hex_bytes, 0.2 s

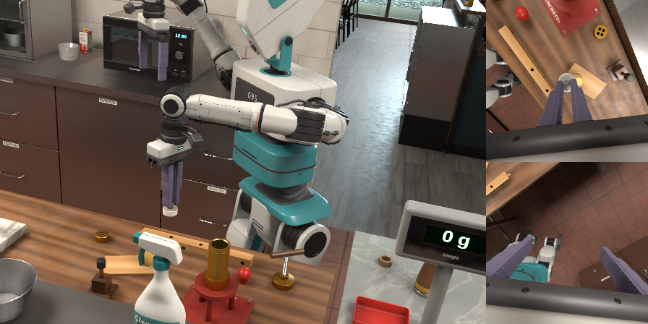R -241 481 1656, 0 100 0, -55 0 83, 128. L -121 673 1185, -1 100 0, -64 -1 -77, 14. Camera 885, 4 42 91, 100 -9 0

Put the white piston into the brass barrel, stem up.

800800800800800800000AA88807748117FB7FEFFF
